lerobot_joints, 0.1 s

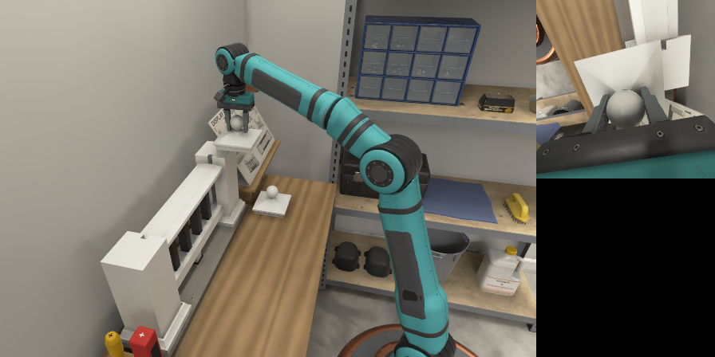R joints -19 16 61 0 102 64, 756 241 1136, 0 0 -100, 70 71 0, 47. Base. Camera -238 686 1637, 73 -41 -54, -50 -87 -1
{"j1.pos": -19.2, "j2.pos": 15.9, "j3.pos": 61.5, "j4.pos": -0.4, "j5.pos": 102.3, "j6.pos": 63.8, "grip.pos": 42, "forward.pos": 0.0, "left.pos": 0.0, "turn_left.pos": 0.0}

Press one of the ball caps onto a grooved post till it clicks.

{"j1.pos": -21.7, "j2.pos": 23.8, "j3.pos": 49.9, "j4.pos": -0.1, "j5.pos": 106.0, "j6.pos": 66.3, "grip.pos": 33, "forward.pos": -0.1, "left.pos": 0.0, "turn_left.pos": 0.0}
